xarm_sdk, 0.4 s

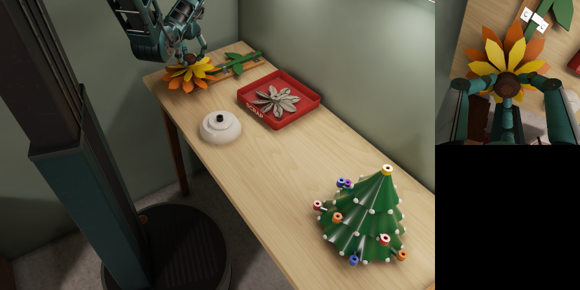R 245 387 117, 0 0 -100, 27 -96 0, 42, tips 0 -29 151, 25 15 151, -25 15 151. Base. Camera 138 -679 805, 11 67 -73, 97 -23 -6
arm.set_servo_cartesian([244.6, 387.0, 117.0, 179.8, 0.0, 15.9])
arm.set_gripper_position(240)
arm.move_thumb(0.0, -29.1, 151.4)
arm.move_index(25.3, 14.6, 151.2)
arm.move_middle(-25.4, 14.6, 151.2)
base.move(0.0, 0.0, 0.0)

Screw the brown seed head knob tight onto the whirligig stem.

arm.set_servo_cartesian([243.7, 388.1, 112.9, 179.8, 0.0, -8.8])
arm.set_gripper_position(259)
arm.move_thumb(0.0, -31.0, 151.9)
arm.move_index(26.9, 16.0, 151.5)
arm.move_middle(-26.9, 15.9, 151.6)
